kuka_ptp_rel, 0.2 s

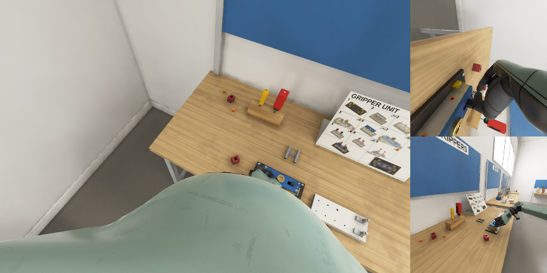R joints 51 -9 96 60 -81 -157, 473 -163 76, 79 -19 -58, 19 98 -6, 0, tips 23 42 129, 25 65 131, 8 54 76, -13 51 67. Torso joints 828. Base. Camera 95 16 942, 49 12 -86, 24 -97 0

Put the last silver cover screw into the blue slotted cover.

PTP_REL {A1 0.11, A2 -0.03, A3 -0.12, A4 0.02, A5 -0.02, A6 -0.19}
GRIP(0.4)
